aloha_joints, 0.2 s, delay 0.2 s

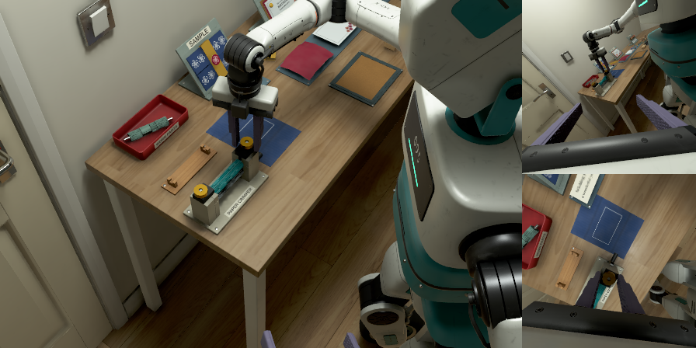R joints 70 55 -69 110 -99 98 158, 432 -264 935, 0 0 -100, -96 28 0, 39. L joints -18 44 40 123 121 -91 106, 317 251 1059, 23 -90 -37, -95 -12 -30, 128. Torso joints 389. Base. Camera 384 616 1956, 1 -61 -79, -100 -2 0
[-0.315, 0.764, 0.699, 2.153, 2.107, -1.580, 1.845, 1.00, 1.226, 0.965, -1.204, 1.916, -1.728, 1.711, 2.755, 0.30, 0.389, 0.000, 0.000, 0.000]

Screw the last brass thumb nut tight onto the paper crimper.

[-0.315, 0.764, 0.699, 2.153, 2.107, -1.580, 1.845, 1.00, 1.239, 0.969, -1.220, 1.917, -1.723, 1.703, 2.047, 0.30, 0.389, 0.000, 0.000, 0.000]
